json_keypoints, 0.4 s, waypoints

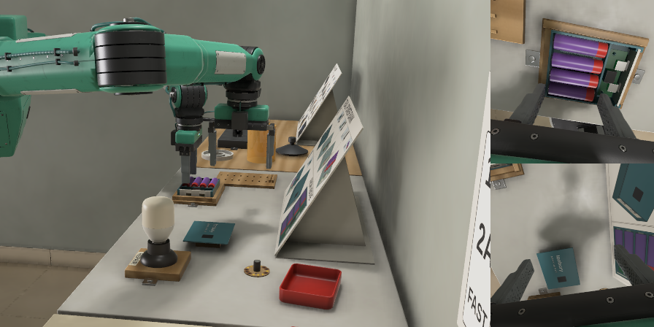R 594 -274 152, 0 0 -100, 92 -39 0, 110. L 532 -7 53, 0 1 -100, -39 -92 -1, 72. Camera 265 -1423 460, 27 93 -25, 96 -28 2
{"right": {"points": [594.4, -274.0, 271.9, 534.3, -249.0, 151.9, 654.1, -299.5, 151.9]}, "left": {"points": [531.7, -8.9, 172.9, 513.6, -49.7, 52.4, 549.5, 34.8, 53.4]}}

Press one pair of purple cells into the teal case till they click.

{"right": {"points": [594.6, -273.9, 271.8, 534.5, -249.0, 151.8, 654.3, -299.5, 151.8]}, "left": {"points": [540.1, -13.2, 171.7, 529.8, -35.5, 51.4, 550.0, 12.2, 52.0]}}
